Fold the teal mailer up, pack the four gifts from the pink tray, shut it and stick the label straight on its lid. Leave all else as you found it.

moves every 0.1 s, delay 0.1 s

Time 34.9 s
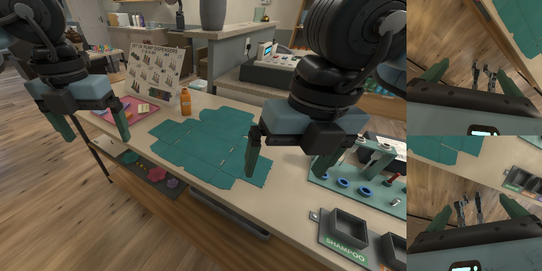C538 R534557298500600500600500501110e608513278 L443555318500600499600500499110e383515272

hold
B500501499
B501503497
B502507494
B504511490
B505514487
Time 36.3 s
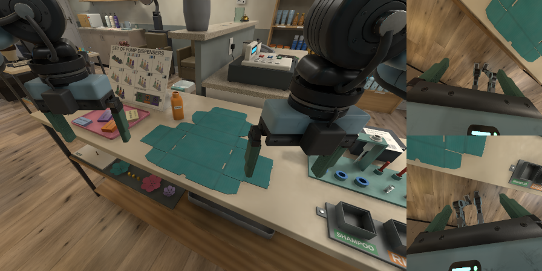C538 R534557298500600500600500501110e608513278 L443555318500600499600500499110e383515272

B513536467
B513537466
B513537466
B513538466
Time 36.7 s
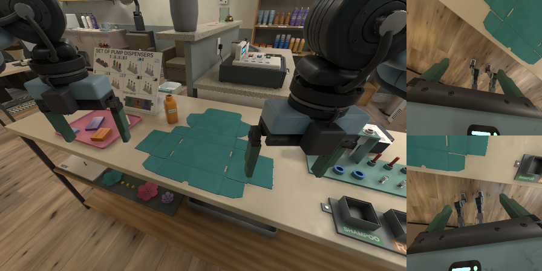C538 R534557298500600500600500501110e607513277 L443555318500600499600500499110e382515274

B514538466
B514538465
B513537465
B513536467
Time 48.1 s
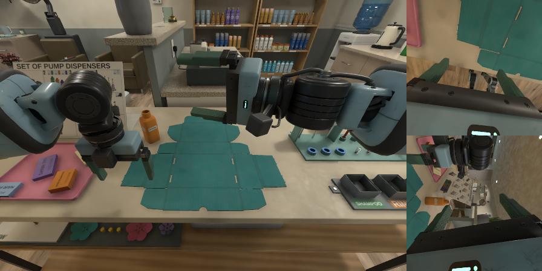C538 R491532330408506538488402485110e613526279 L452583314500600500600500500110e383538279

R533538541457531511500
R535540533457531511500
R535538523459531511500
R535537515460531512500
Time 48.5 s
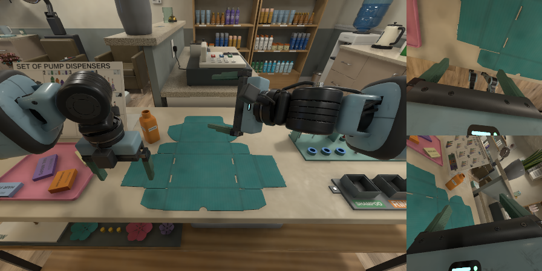C538 R506549347430528566512414550110e614530279 L452583314500600500600500500110e383538279

R534536507462531512500
R532534500464531511500
R530532492466530509500
R529530486468529507500
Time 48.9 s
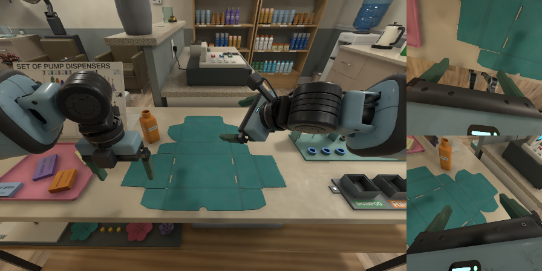C538 R520564349455558568554457572110e615533279 L452583314500600500600500500110e383538279

R527528481470528506500
R524525477471526504500e500505501
R522522474473524502500e499506502
R520518472476523501500e501504500
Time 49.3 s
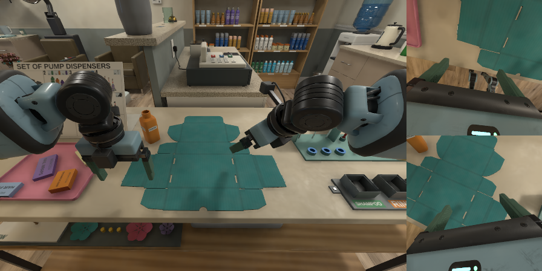C538 R532576341475583550583492555110e615534279 L452583314500600500600500500110e383538279

R519515471478521499500e501504500
R517510472480519498500e501503500
R515508474482517497500e499501501
R513505475484514497500e499503501
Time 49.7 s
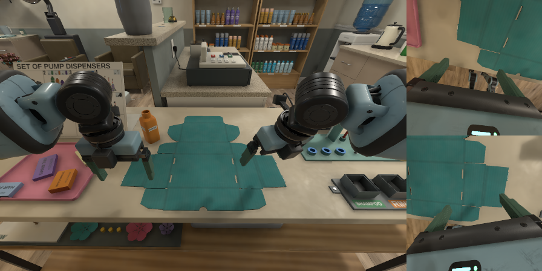C538 R540582328488596527596504526110e616536279 L452583314500600500600500500110e383538279

R511504477486512497500
R511503480488511497500
R509500484490509497500
R507500486491507497500
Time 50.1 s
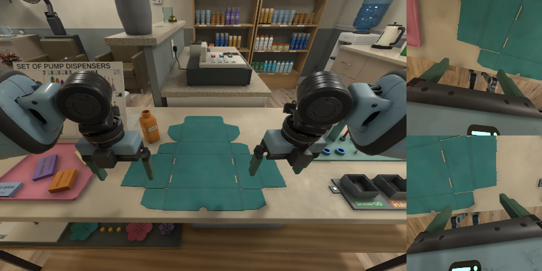C538 R545583319496599509600503508110e616537279 L452583314500600500600500500110e383538279

R505500489493505497500e498503502
R504499493496503498500
R502499496498502499500
hold
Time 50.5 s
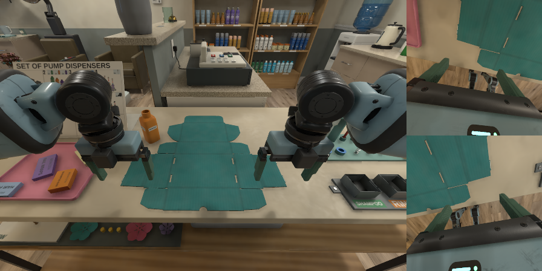C538 R547583314500600500600500500110e616537279 L452583314500600500600500500110e383538279

hold
hold
R500508500500500500460 L499508500500500500460
R500516500500500500460 L499516499500500500460
R500520500500500500460 L499519499500500500460
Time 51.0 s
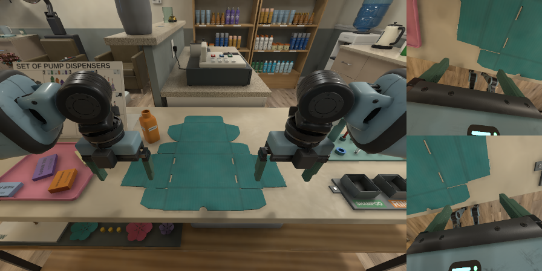C538 R547584314500600500600500500103e616538279 L452584314500600500600500500105e383539279

R500519500500500500460 L499518500500500500460
R500518499500500500460 L499519500500500500460
R499518500500500500460 L499518500500500500460
R499518500500500500460 L499518499500501500460
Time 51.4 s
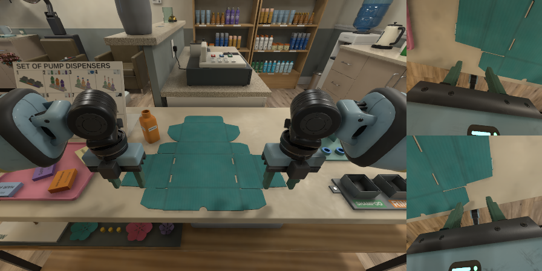C538 R547593314500600500600500500039e616543279 L451594314500600500600500500040e382544279

R500519500500499500469 L499518499500501500467
R500518500 L499519499e499505499
R500517500500500500500 L499518500
R500514500 L499514500
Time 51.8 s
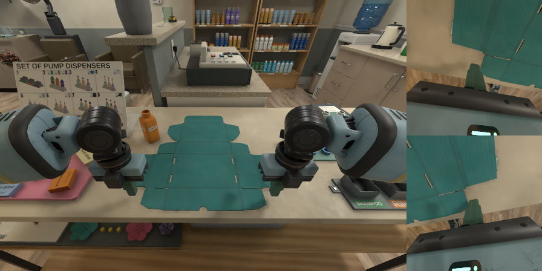C538 R547601314500600500600500501000e616547279 L451602313500600500600500499000e381546278

R500510500 L500510500
R500509499 L500509500
R500509500 L500509500
R500506500 L500507500
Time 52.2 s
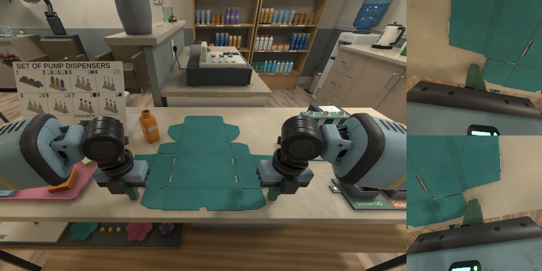C538 R547606314500600500600500500000e616548279 L451606314500600500600500499000e381548278

hold
hold
R494504501 L505505500
R488503501e490498508 L510503500
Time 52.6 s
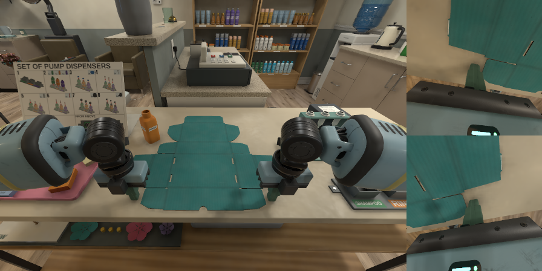C538 R547606314500600500600500500000e616549279 L451606314500600500600500500000e381548279

R487503501 L512502501
R492501500 L509500501500500499500
R494493500 L506492500
R492483500 L507482500
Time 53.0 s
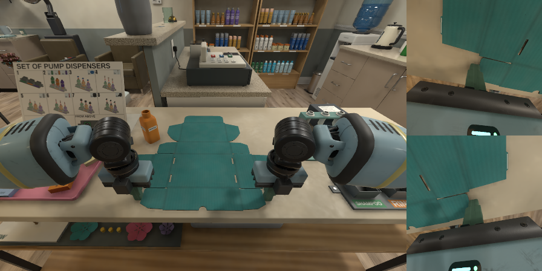C538 R544606314501600500600499500000e613548281 L453606314499600500600501500000e384548280

R488476500 L512476500
R486478499 L514478499
R495493499 L505494499
R507511499 L493511500
